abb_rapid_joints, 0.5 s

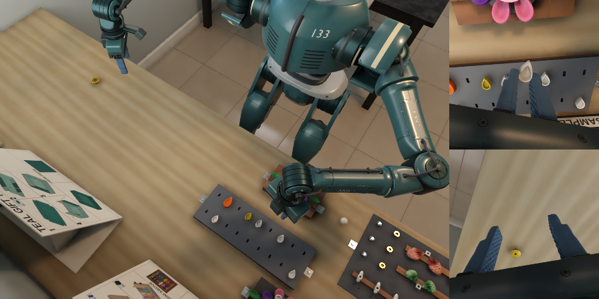R joints 102 91 -98 106 -89 93 -115, 361 -480 158, 1 0 -100, 77 64 1, 62. L joints 75 46 -77 101 79 -94 36, 470 213 96, 1 0 -100, 30 95 1, 16. Torso joints 370. Base. Camera 806 255 962, -40 -29 -87, -59 81 1
T_ROB_R: MoveAbsJ [102.2,91.1,-98.1,106.3,-89.4,93.4,-114.7], vmax, fine, tool0;
T_ROB_R: g_MoveTo 61.7;
T_ROB_L: MoveAbsJ [74.5,46.1,-76.9,100.6,79.2,-93.6,35.6], vmax, fine, tool0;
T_ROB_L: g_MoveTo 15.8;
Set_torso [369.6];
Set_base [0.0,0.0,0.0];

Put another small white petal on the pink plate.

T_ROB_L: MoveAbsJ [73.4,50.7,-78.8,118.4,79.9,-93.0,37.7], vmax, fine, tool0;
T_ROB_L: g_MoveTo 11.9;
Set_base [0.0,-0.1,0.0];
